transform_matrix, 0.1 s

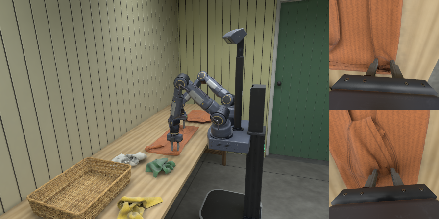R 506 -235 836, 0 0 -100, 100 0 0, 39. L 387 224 833, 0 0 -100, -100 -1 0, 36. Base. Camera -236 1719 1612, 40 -87 -28, -91 -41 -5
right matrix: -0.004 1.000 -0.001 0.506 1.000 0.004 0.000 -0.235 0.000 -0.001 -1.000 0.836; gripper: 0.039
left matrix: 0.007 -1.000 -0.004 0.387 -1.000 -0.007 -0.001 0.224 0.001 0.004 -1.000 0.833; gripper: 0.036
base: 0.000 0.000 0.000

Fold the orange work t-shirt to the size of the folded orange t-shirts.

right matrix: -0.004 1.000 0.000 0.505 1.000 0.004 0.000 -0.235 0.000 0.000 -1.000 0.833
left matrix: 0.006 -1.000 -0.004 0.387 -1.000 -0.006 -0.001 0.225 0.001 0.004 -1.000 0.830
base: 0.000 0.000 0.001
